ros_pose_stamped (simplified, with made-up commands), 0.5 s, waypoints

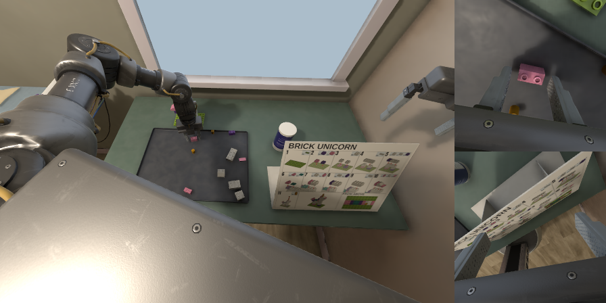R 543 -287 387, 0 0 -100, 0 -100 0, 110. L 500 373 31, 0 0 -100, 56 -83 0, 48. Head 23 58. Camera 113 27 695, 48 20 -85, 39 -92 0
right_pose: {position: {x: 0.5432, y: -0.2869, z: 0.3871}, orientation: {x: -1.000, y: 0.000, z: 0.000, w: 0.000}}
right_gripper: {position: 0.1100}
left_pose: {position: {x: 0.4999, y: 0.3725, z: 0.0315}, orientation: {x: -0.955, y: -0.296, z: 0.000, w: 0.002}}
left_gripper: {position: 0.0476}
head: {pan: 0.400, tilt: 1.019}

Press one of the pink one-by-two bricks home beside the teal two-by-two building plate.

right_pose: {position: {x: 0.5432, y: -0.2871, z: 0.3871}, orientation: {x: -1.000, y: 0.000, z: 0.000, w: 0.000}}
left_pose: {position: {x: 0.4999, y: 0.3726, z: 0.0218}, orientation: {x: -0.956, y: -0.295, z: -0.001, w: 0.002}}
left_gripper: {position: 0.0266}
